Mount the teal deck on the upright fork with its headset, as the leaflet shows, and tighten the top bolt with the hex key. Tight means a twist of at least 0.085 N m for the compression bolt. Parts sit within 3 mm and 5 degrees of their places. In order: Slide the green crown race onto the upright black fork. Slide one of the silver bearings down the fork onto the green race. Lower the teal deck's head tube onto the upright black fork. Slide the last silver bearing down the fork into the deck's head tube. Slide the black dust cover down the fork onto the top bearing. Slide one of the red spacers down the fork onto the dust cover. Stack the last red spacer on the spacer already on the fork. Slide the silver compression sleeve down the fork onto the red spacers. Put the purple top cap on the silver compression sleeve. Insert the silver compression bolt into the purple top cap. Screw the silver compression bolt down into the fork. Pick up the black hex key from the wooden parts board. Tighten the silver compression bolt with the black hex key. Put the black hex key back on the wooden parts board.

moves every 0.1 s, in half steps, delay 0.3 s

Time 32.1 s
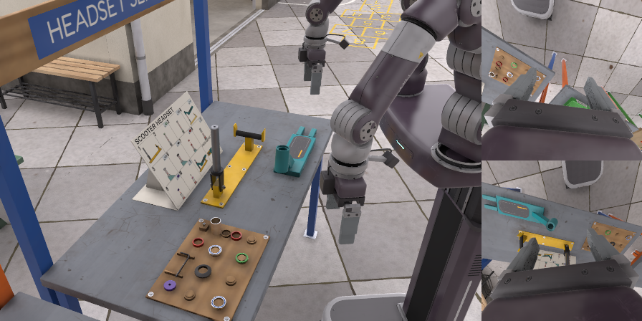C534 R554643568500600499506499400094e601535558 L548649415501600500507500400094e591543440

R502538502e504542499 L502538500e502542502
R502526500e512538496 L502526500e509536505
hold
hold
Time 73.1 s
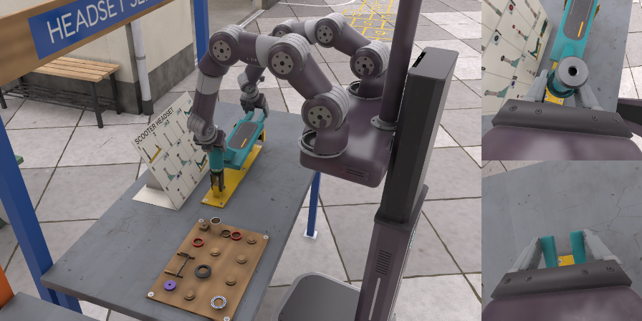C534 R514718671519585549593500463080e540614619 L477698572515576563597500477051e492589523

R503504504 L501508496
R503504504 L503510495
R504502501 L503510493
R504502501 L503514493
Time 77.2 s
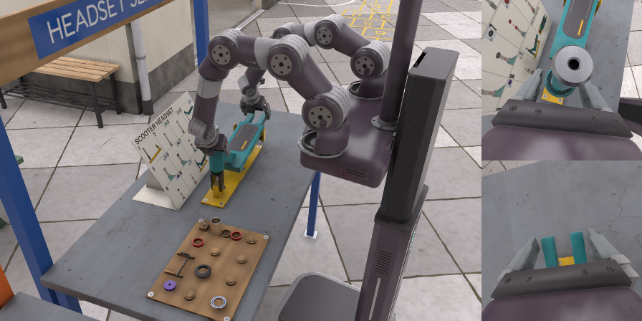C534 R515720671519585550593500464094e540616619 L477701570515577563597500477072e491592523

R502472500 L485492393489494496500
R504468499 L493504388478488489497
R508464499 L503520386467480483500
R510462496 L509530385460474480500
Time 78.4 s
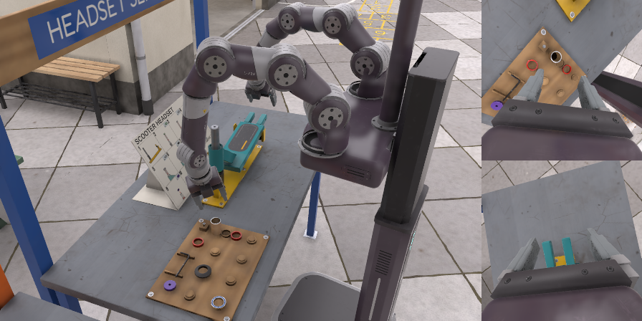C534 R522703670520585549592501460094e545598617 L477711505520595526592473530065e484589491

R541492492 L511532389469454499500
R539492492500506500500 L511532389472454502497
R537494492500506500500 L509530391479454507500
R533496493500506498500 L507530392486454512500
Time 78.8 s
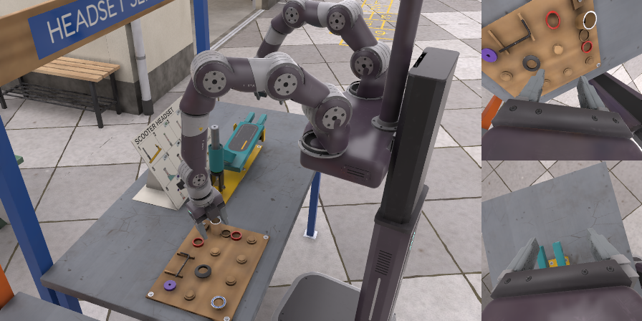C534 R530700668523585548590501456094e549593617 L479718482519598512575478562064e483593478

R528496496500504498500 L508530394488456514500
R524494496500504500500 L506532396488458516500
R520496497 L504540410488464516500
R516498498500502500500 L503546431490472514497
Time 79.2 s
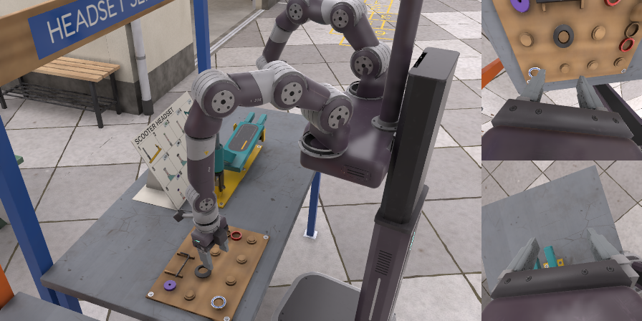C534 R537699667525585547588501452094e551591617 L481724460510599506552490585061e487598462

R512498500 L502544459493484509500
R510498500498502500500 L502536484
R510498500 L504526497
R508498499 L502516500
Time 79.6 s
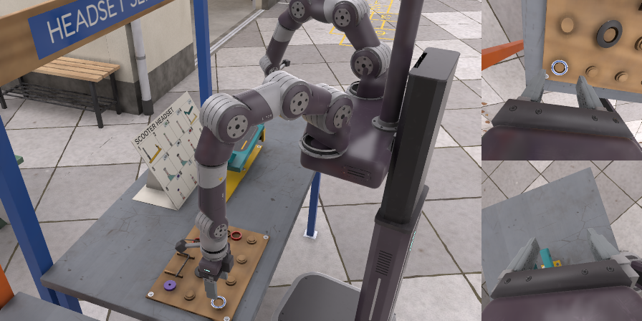C534 R540699666525585547587501451094e553590617 L481733445501600501534499594058e491607452

L502506500
hold
hold
hold
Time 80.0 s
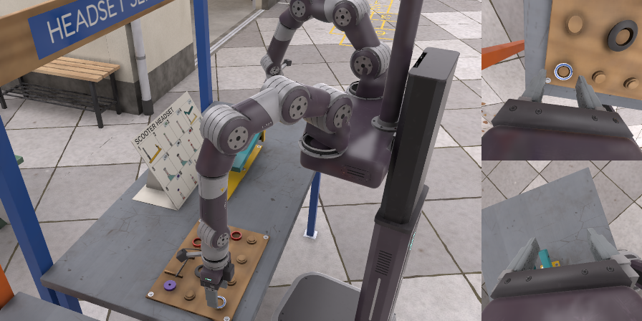C534 R541699666526585546587501451094e553589618 L482737445500600501534499594058e491611451

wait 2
R505500503 L502498502
hold
L502496502
R504500501
hold
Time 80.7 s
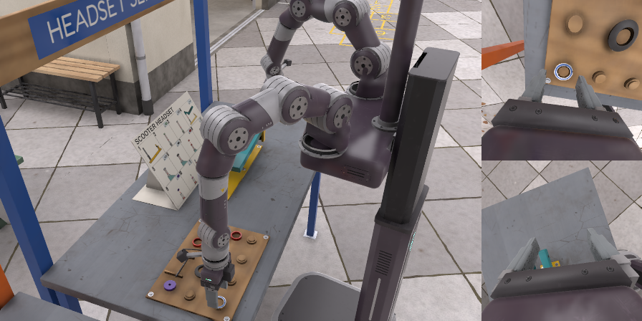C534 R541699666526585546587501451094e553589618 L482738445500600500534500594058e491611451

hold
L507512503
L509526505
L509532505
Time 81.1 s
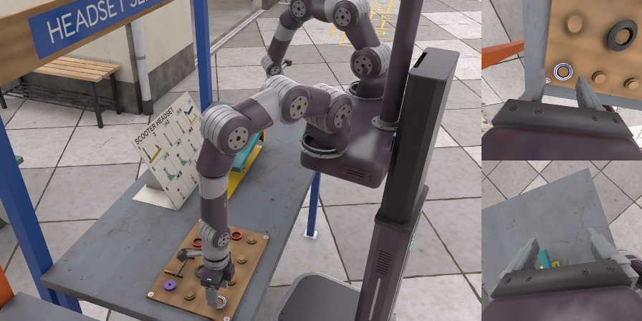C534 R541699666526585546587501451094e553589618 L482737445500600500534500594058e491611451

L505528503
L504520501
L502510500500500500493
L502504500
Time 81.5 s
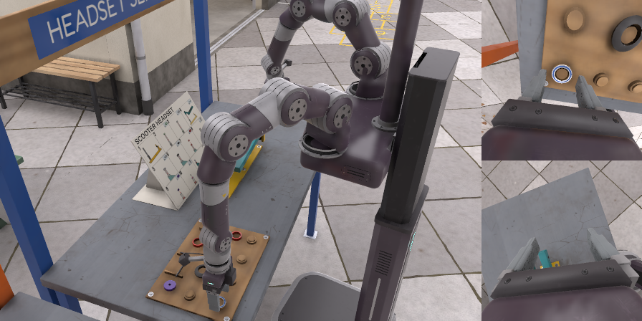C534 R541699666526585546587501451094e553589618 L483744446500600501534499594058e491617451

hold
hold
hold
L502498500498500502478
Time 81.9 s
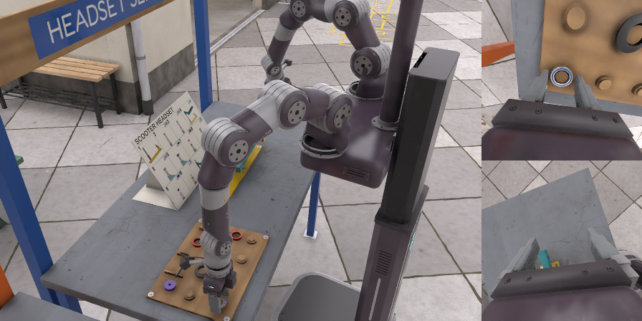C534 R541699666526585546587501451094e553589618 L483745446500600501534499594051e491619451

hold
L502498502500500500500
L502498502
hold
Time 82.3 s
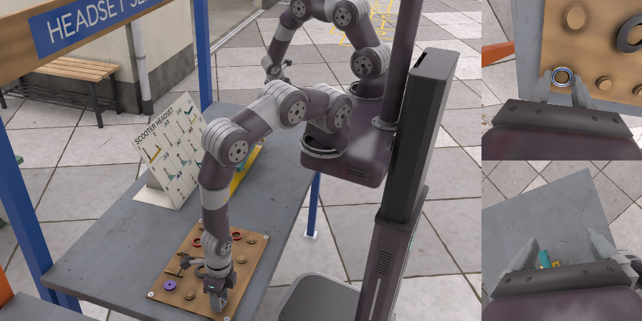C534 R541699666526585546587501451094e553589618 L483745446500600500534500594040e491619451

hold
L503478504
L502456510500502500500
L500442536500508500500
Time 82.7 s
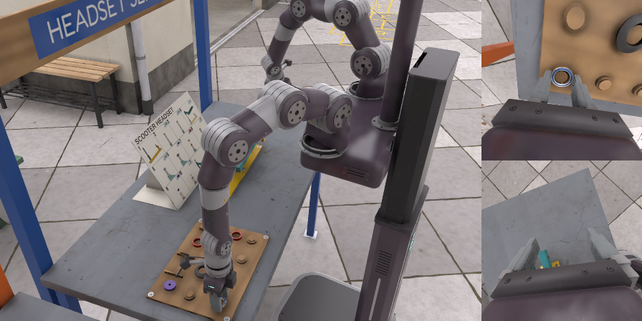C534 R541699666526585546587501451094e553589618 L483745446500600500534500594040e491619451

L500440565500514500500
L499438587500518500500
L498436593502522500500
L497434598502524500500
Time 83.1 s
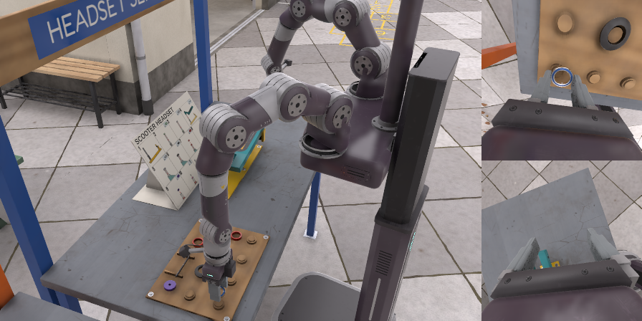C534 R541699666526585546587501451094e553589618 L482735453500600499539501592040e489608457

L497434598502526500500
L497434598502526500500
L495434598502528500500
L495434598502530500500
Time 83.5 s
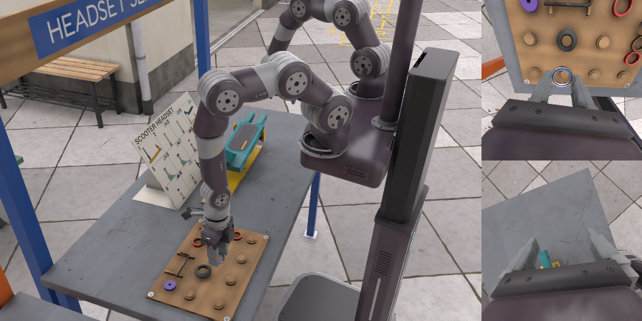C534 R541699666526585546587501451094e553589618 L482722473500600499553501585040e488595475

L495432598502530498500
L495432598502528498500
L495432598500528500500
L495434598500528500500
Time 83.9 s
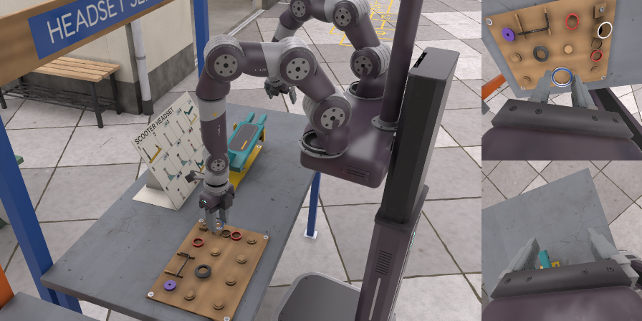C534 R541699667526585546587501451094e553589618 L481709493499600500570500572040e491582493

L497434598502528500500
L497434598502526498500
L497434598502526498500
L497434598502524500500
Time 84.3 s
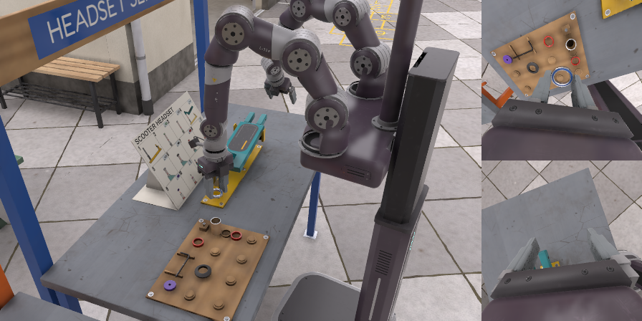C534 R541699667526585546587501451094e553589618 L480695513499600499582501557040e499571508

L497434598502522500500
L497434600502520500500
L497434600502518500500
L497434598502516498500
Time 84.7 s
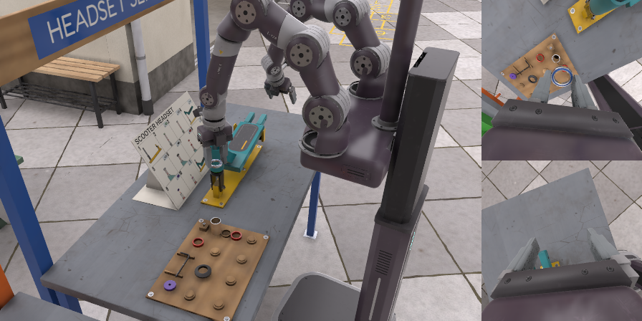C534 R541699667526585546587501451094e553589618 L479682533499600499591501541040e509563518

L497438596502514498500
L496460594502510500500
L497484585
L497502569500502500500
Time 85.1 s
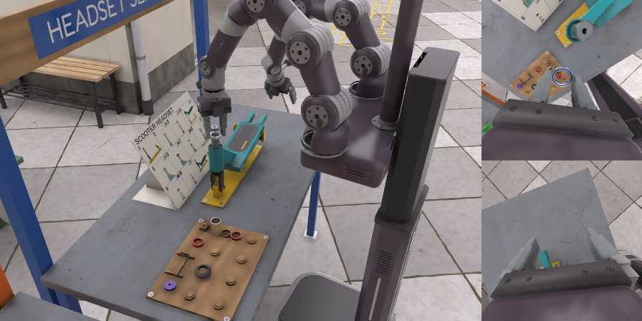C534 R541699667526585546587501451094e553589618 L478669553500600500595500530040e515560524

L497510549
L498514527
L500512510
hold
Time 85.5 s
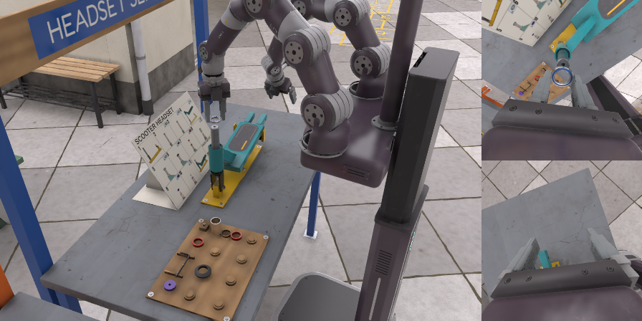C534 R541699667526585546587501451094e553589618 L477668568500600499596500528040e514564532

L502502498
hold
hold
hold
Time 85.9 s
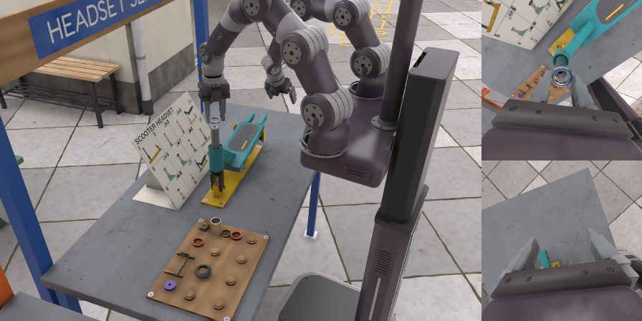C534 R541699667526585546587501451094e553589618 L477670569500600500596500528040e514565534

hold
L499498496
L499498494
hold
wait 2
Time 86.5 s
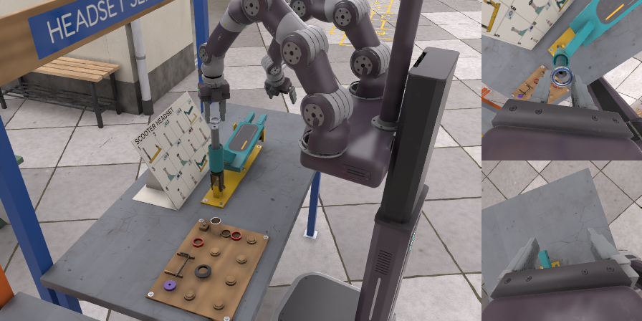C534 R541699667526585546587501451094e553589618 L477670569500600500596500528040e514565533

L501502494
L500508490
L501512492
L499510496
L500508498
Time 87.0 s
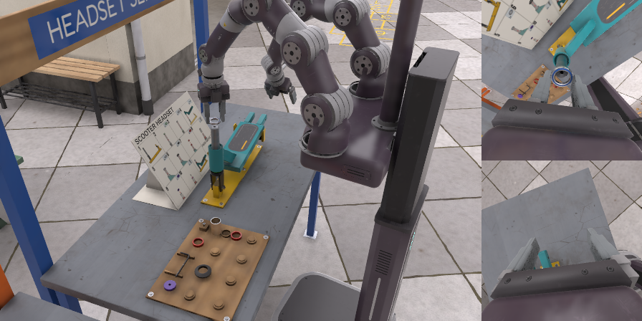C534 R541699667526585546587501451094e553589618 L476671568500600500596500528040e513565533

hold
L502502500
hold
L502500498
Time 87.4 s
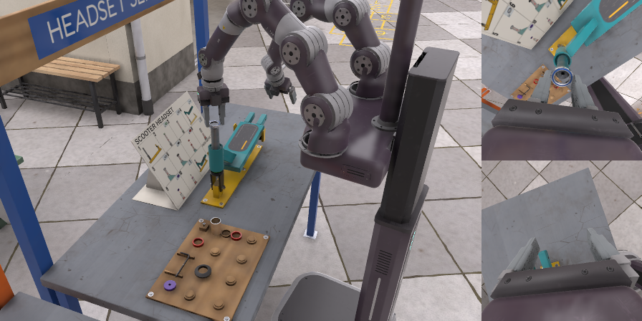C534 R541699667526585546587501451094e553589618 L476673568500600500596500528040e512566534

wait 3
L502502498
L502506500
L502510500
L502514498
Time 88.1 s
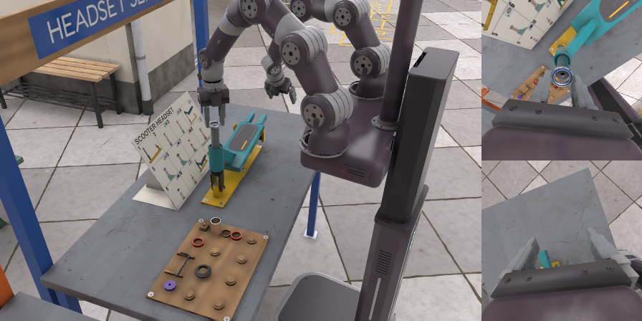C534 R541699667526585546587501451094e553589618 L476673568500600500596500528040e512567534

L502526498
L502540498
L502556498
L502566498
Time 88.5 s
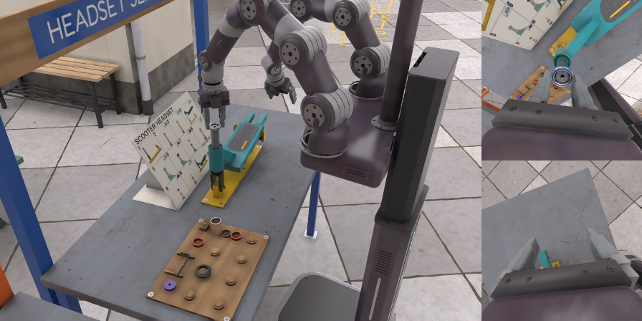C534 R541699667526585546587501451094e553589618 L476676568500600500596500528040e511569535

L502560498
L500544498
L501528496
L502516498
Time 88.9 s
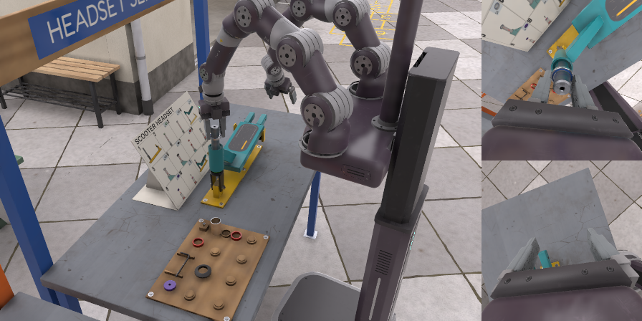C534 R541699667526585546587501451094e553589618 L476689568500600500596500528040e507577539

L502508498
L500502498500500500517
hold
hold
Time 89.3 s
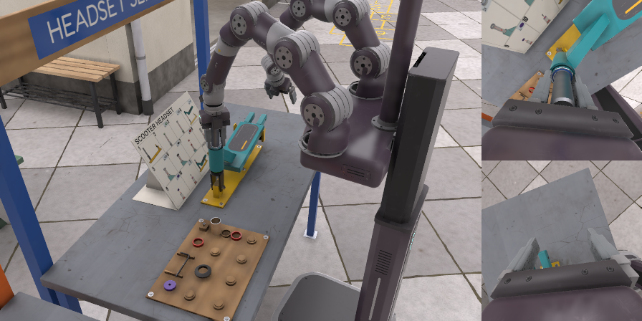C534 R541699667526585546587501451094e554589618 L476694568500600500596500528040e506580541

hold
hold
L502498498
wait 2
L508494476
L515488451
L521482424
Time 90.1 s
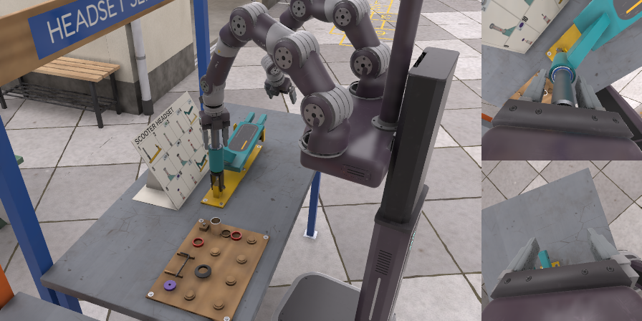C534 R541699667526585546587501451094e553589618 L476695568500600500596500528057e506580541

L524482405500498500500
L518496396500490500500
L508514394500482500503
L496532395500474498500
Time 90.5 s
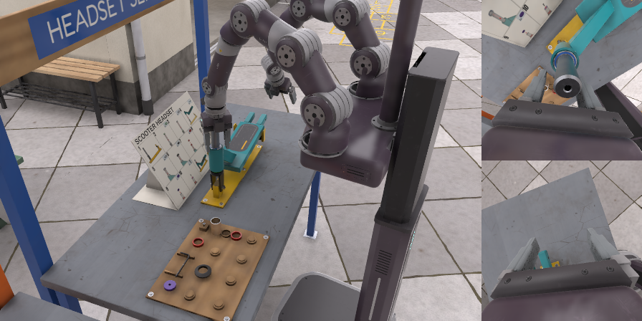C534 R541699667526585546587500451094e554589618 L479692557500600500596500528057e507573533

L488544399498468498500
L484550399498464500500
L484552399498464500505
R502498498 L484552399498464500500
